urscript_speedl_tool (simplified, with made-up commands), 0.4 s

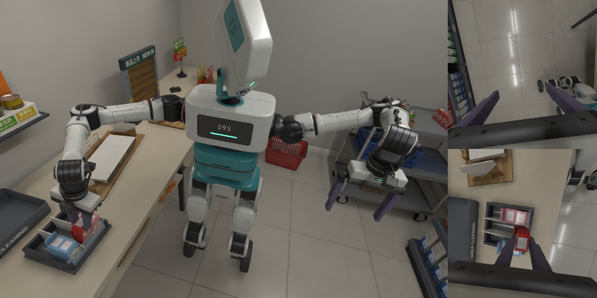R -423 702 474, -20 98 6, 95 21 -25, 35. L 423 543 449, 0 100 0, -97 0 22, 128. Base. Camera 851, 4 60 80, 100 -7 0

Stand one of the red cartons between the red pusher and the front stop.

right: speedl(in_tool([0.000, -0.031, 0.062, -0.01, 0.00, 0.00]), a=5)
right: rq_move(190)
left: speedl(in_tool([0.000, 0.000, 0.000, 0.00, 0.00, 0.00]), a=5)
left: rq_move(0)
set_base([0.000, 0.000, 0.000])
